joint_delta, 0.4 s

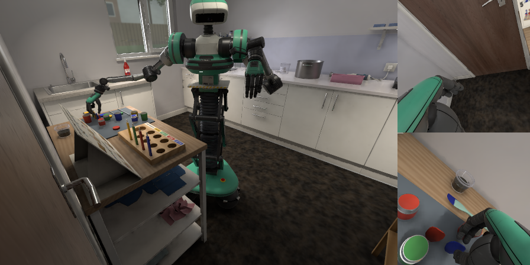R joints -16 50 42 67 58 -55 -17, 302 -745 918, 0 -1 -100, 86 -51 0, 16, tips 15 31 124, 24 62 125, 6 62 126, -10 40 66, -21 39 60. L joints 19 40 0 132 39 -104 27, 420 267 1128, 0 0 -100, -100 0 0, 96, tips 15 12 123, 21 -106 124, 4 -106 125, -13 -107 122, -28 -104 102. Torso joints 377. Base. Camera 1271 239 1347, -86 -22 -46, -23 97 -3

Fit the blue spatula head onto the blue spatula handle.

R505497495492500507495484t500509500i500493500m500490500r500500501l500500500 B500500500
